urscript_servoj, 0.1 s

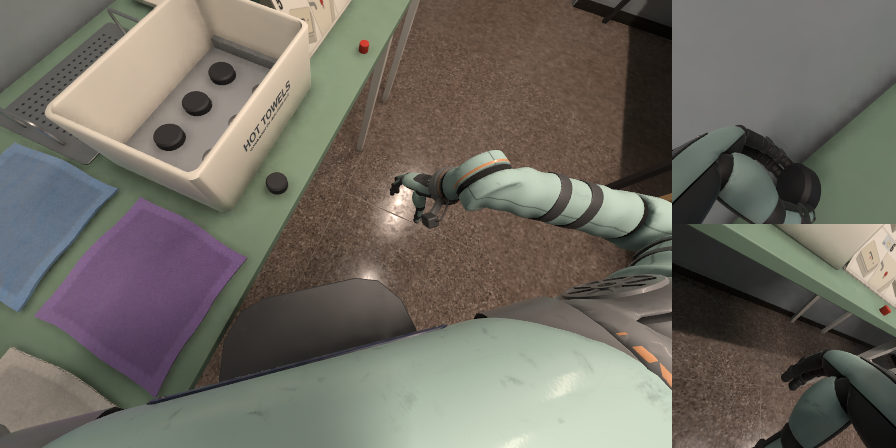R joints 15 73 -26 144 65 -84 76, 345 -240 750, -20 0 -98, 95 26 -19, 73, tips 12 -3 104, 18 82 105, 3 82 106. L joints 41 82 -18 63 76 -82 75, 540 686 870, 0 1 -100, -51 -86 -1, 38, tips 13 -12 104, 18 -63 105, 4 -62 105. Torso joints 155. Base. Camera 179 -14 1237, 29 -12 -95, -22 -97 6
servoj([0.2664, 1.2796, -0.4604, 2.5193, 1.1389, -1.4658, 1.3305]) # right
rq_move(25) # right
set_thumb([0.012, -0.003, 0.104]) # right
set_index([0.018, 0.082, 0.105]) # right
set_middle([0.003, 0.082, 0.106]) # right
servoj([0.7226, 1.4301, -0.3166, 1.1063, 1.3255, -1.4318, 1.3166]) # left
rq_move(136) # left
set_thumb([0.013, -0.012, 0.104]) # left
set_index([0.018, -0.063, 0.105]) # left
set_middle([0.004, -0.062, 0.105]) # left
set_torso([0.155])
set_base([0.000, 0.000, 0.0000])

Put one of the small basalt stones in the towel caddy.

servoj([0.2656, 1.2777, -0.4617, 2.5170, 1.1368, -1.4644, 1.3284]) # right
rq_move(23) # right
set_thumb([0.013, -0.004, 0.104]) # right
servoj([0.6774, 1.5063, -0.3015, 1.2661, 1.4272, -1.4517, 1.3119]) # left
rq_move(182) # left
set_thumb([0.014, -0.026, 0.102]) # left
set_index([0.017, -0.054, 0.104]) # left
set_middle([0.003, -0.058, 0.104]) # left
set_base([0.000, 0.000, -0.0003])
